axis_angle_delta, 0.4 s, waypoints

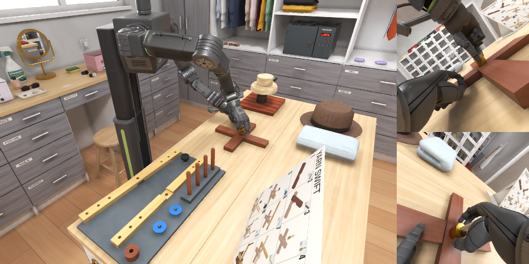R 519 -135 44, -1 -1 -100, 69 -72 0, 32, tips 11 17 104, 20 62 105, 4 61 105, -9 35 48, -18 35 43. L 505 -37 -2, 38 -33 -87, -80 36 -49, 0, tips 28 -66 79, 24 -92 102, 4 -33 54, -8 -32 49, -18 -32 46. Base. Camera 499 -1090 629, -16 83 -54, 98 18 -1

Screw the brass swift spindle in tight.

right position: 0.0 0.1 -0.1; rotation: 0.01 0.00 1.00 55.2; gripper: 3.6; thumb: 0.1 -0.4 0.0; index: 0.0 0.2 0.0; middle: 0.1 0.2 0.0; ring: 0.0 -0.1 0.7; little: 0.1 -0.3 0.5
left position: 0.0 0.1 -0.5; rotation: 0.66 0.74 0.11 1.1; thumb: 0.0 0.0 0.0; index: -0.2 1.2 0.4; middle: 0.0 0.0 0.0; ring: 0.0 0.0 0.0; little: 0.0 0.0 0.0
base: 0.0 0.0 0.0
